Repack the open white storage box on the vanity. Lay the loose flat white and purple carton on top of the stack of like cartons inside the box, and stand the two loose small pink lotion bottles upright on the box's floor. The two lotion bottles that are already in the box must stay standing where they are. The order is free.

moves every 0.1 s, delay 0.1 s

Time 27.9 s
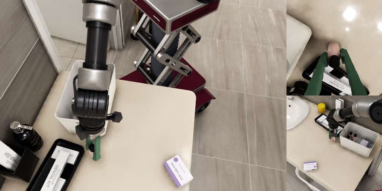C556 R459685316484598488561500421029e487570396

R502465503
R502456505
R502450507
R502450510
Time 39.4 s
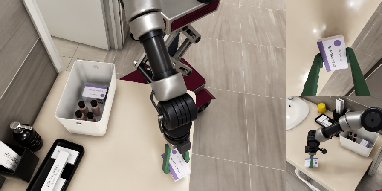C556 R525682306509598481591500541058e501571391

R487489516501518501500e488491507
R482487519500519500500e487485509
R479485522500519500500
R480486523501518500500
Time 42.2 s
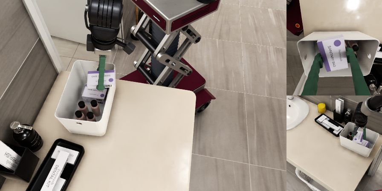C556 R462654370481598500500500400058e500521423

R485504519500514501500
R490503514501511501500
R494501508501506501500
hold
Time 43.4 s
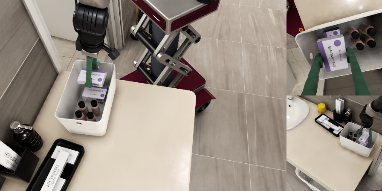C556 R453667377481598504483501401058e494528417

R500536502e483536477
R501528502e485532482
R501521501e485527487
R501515501
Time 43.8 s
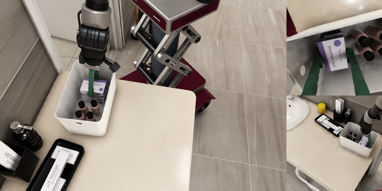C556 R453680377481598504484500401058e493537410

R501512501
hold
R502501501
hold
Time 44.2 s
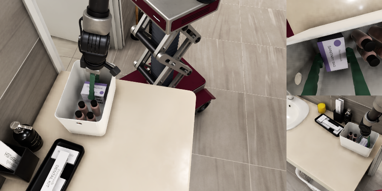C556 R453684377481598503484500401058e493540409

hold
R501500501500500500510
hold
hold
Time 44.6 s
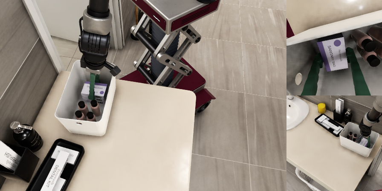C556 R453684377481598503484500401068e492540409

hold
R502498501
R503491500
R504483500
R505471500
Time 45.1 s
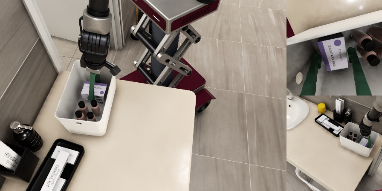C556 R453682377481598503484500401068e493537410

R506463500
R508457500
R510455499501500500503
R516455498
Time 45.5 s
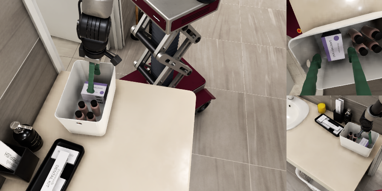C556 R456665377481598503484500401068e498525419

R522459497501500500510
R527465496
R529472496500500500505e505494506
R525480497e501498501
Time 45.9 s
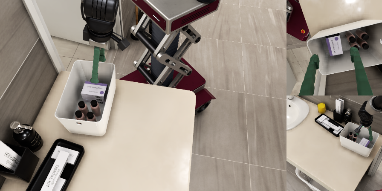C556 R465649375481598503484500401083e506516427

R518487498e498503497
R511494499e493507493
Re489510491
hold
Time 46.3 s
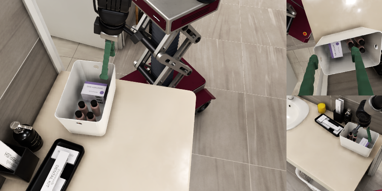C556 R472644374481598503484500401084e508514429

hold
hold
hold
hold
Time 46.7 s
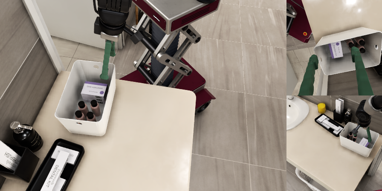C556 R472644374481598503484500401084e508514429

hold
hold
hold
hold
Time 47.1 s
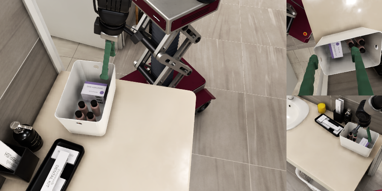C556 R471645374481598503484500401084e508514429

hold
hold
hold
hold
